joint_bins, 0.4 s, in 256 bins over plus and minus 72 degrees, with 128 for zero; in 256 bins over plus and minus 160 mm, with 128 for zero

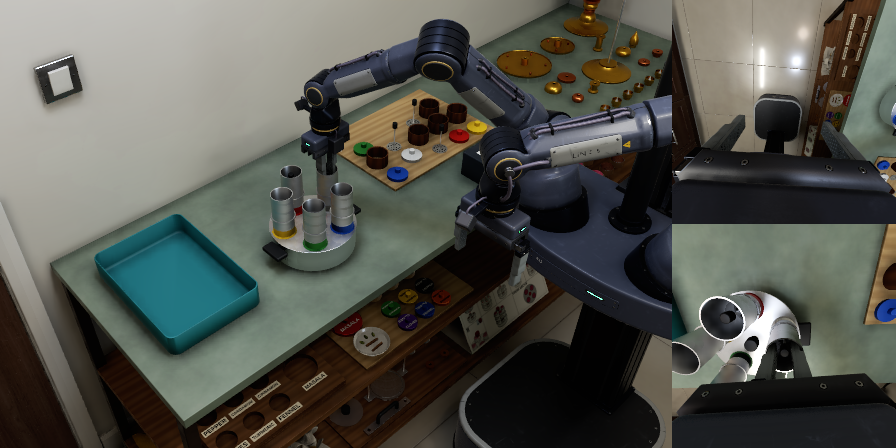R joints 6 40 -67 86 32 59 13, 353 -570 975, 0 0 -100, -100 -6 0, 19. L joints -41 37 -4 79 -14 77 41, 445 -33 1129, 0 0 -100, 0 -100 0, 110. Torso joints 575. Base. Camera 1230 483 2011, -49 -57 -66, -75 66 -2

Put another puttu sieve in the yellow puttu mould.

124 125 122 126 125 134 129 45 128 128 128 128 128 128 128 255 129 128 128 128
